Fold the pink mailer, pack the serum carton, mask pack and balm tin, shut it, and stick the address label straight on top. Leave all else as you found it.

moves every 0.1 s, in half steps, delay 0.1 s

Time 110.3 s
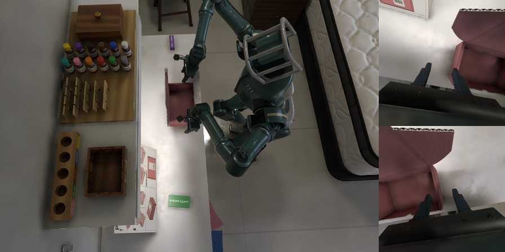C570 R496846453471596498494500600055e532776523 L502847375471596498494500600055e553779314

R521462524503500467500 L528464415503502464500
R514474518502500477500 L519476444500502476500
R506490508 L507490474499500489500
hold
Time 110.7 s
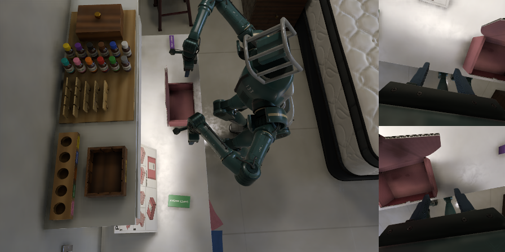C570 R500839457491600499493500600060e534776526 L506840361490600500495499600060e563783306

hold
hold
R492512547499500504509
R486522593499500507517e547532573
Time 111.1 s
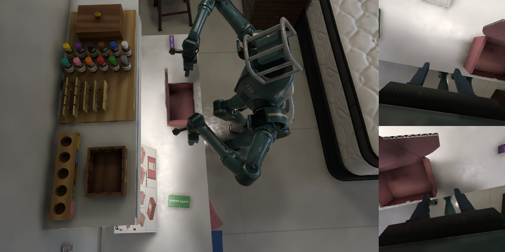C570 R500839458491600499493500600060e534776526 L506840361491600500494500600060e563783306

R483528614499500510500e562540583
R481526613501498511515e563548576
R481526613501498511500e567558575 L500500497
R481526613499498510508e568560565
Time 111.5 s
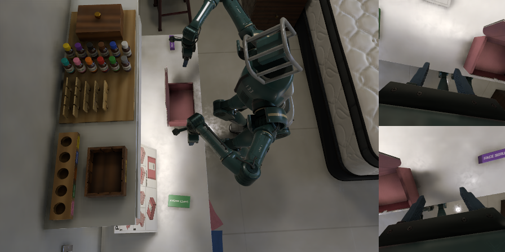C570 R496845482483599498493500600085e546785542 L506840361491600500494500600060e563783306

R483526611499498510500e568558553
R481526613502500510509
R483526611502500510500
R481526613499498510508
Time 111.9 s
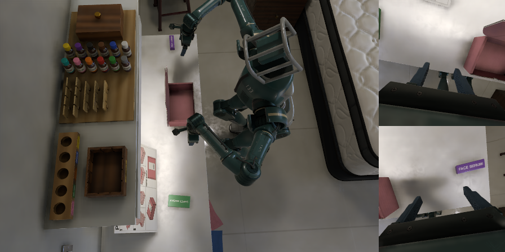C570 R492850505476597498492500600102e560797554 L506840360491600500494500600060e563783306

R481524610499498510500
R484522601502500510500
R490514564502500507500
R496506529
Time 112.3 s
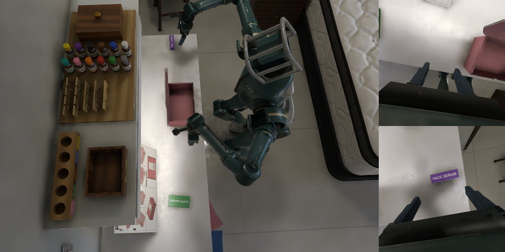C570 R488855527470595497491500600110e572809559 L506840360491600500494500600060e563783306

hold
hold
R499500499
hold
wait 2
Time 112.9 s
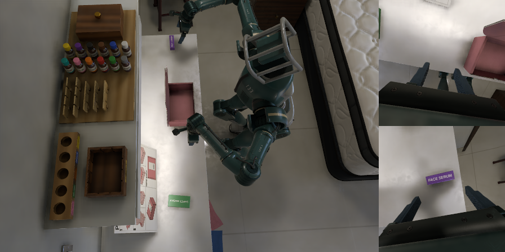C570 R488855529469595497491500600110e574810560 L506840360491600500494500600060e563783306

hold
hold
hold
R500498500
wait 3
R480524498
R462546495
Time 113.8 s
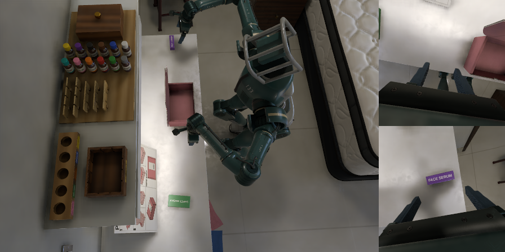C570 R488855529469595497491500600110e574810560 L506840360491600500494500600060e563783306

R457554496
R463548496
R472544499e470502492
R480540498
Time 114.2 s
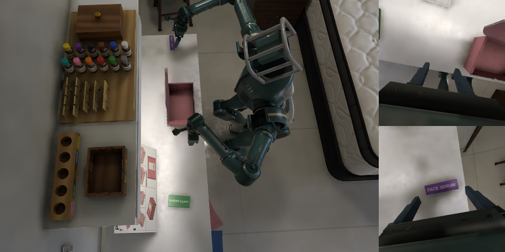C570 R480865528470595497491500600110e566807558 L506840360491600500494500600060e563783306

R487536499
R489532501
R494522500
hold
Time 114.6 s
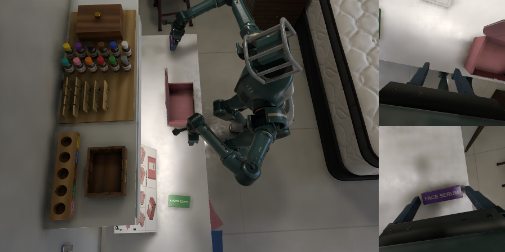C570 R477872528470595497491500600110e562807556 L506840360491600500494500600060e563783306

hold
R500498500500502500497
hold
R499500499500500500497
